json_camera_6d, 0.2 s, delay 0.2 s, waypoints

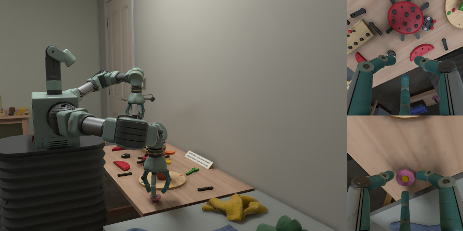R -73 305 1228, -1 99 16, 82 10 -56, 50, tips 0 -33 146, 28 17 146, -28 17 147. L -204 21 1693, -1 99 17, 44 15 -88, 43, tips 0 29 146, 25 -15 146, -25 -14 146. Base. Camera 549, 1 -99 -17
{"right": {"position": [-0.073, 0.305, 1.228], "rotation": [0.573, -0.129, 0.809, 0.820, 0.101, -0.564], "gripper": 0.050, "thumb": [0.000, -0.033, 0.146], "index": [0.028, 0.017, 0.146], "middle": [-0.028, 0.017, 0.147]}, "left": {"position": [-0.204, 0.021, 1.693], "rotation": [0.897, -0.062, 0.438, 0.442, 0.155, -0.884], "gripper": 0.043, "thumb": [0.000, 0.029, 0.146], "index": [0.025, -0.015, 0.146], "middle": [-0.025, -0.014, 0.146]}, "base": [0.000, 0.000, 0.000]}

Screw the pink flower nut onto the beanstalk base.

{"right": {"position": [-0.072, 0.322, 1.231], "rotation": [0.573, -0.132, 0.809, 0.819, 0.097, -0.565], "gripper": 0.050, "thumb": [0.000, -0.032, 0.146], "index": [0.027, 0.016, 0.146], "middle": [-0.028, 0.016, 0.147]}, "left": {"position": [-0.204, 0.021, 1.693], "rotation": [0.893, -0.065, 0.446, 0.450, 0.153, -0.880], "gripper": 0.042, "thumb": [0.000, 0.029, 0.146], "index": [0.025, -0.015, 0.146], "middle": [-0.025, -0.014, 0.146]}, "base": [0.000, 0.000, 0.000]}
